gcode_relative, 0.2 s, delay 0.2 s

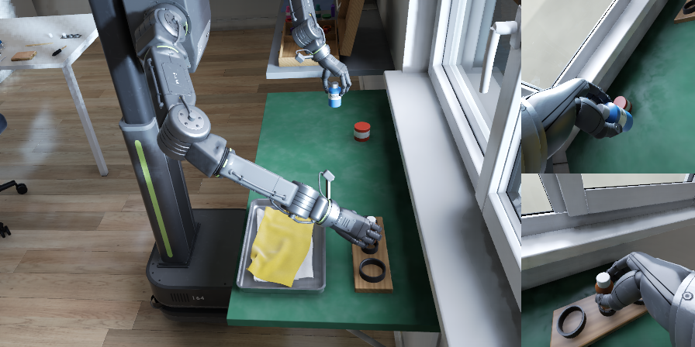R 572 -481 91, 47 52 -71, 74 -67 1, 25, tips 13 20 105, 18 57 106, 4 58 105, -10 51 102, -23 54 92. L 507 58 167, 0 0 -100, -93 37 0, 33, tips 12 -14 105, 18 -60 106, 3 -61 105, -10 -54 102, -23 -56 92. Base. Camera 457 -1319 901, -12 79 -61, 99 9 -9

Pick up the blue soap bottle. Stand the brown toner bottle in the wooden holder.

T1 G91 G1 X0.1 Y-0.5 Z-4.9 A0.0 B0.0 C0.0 S10.1
T2 G91 G1 X0.0 Y0.0 Z0.0 A0.0 B0.0 C0.0 S18.9
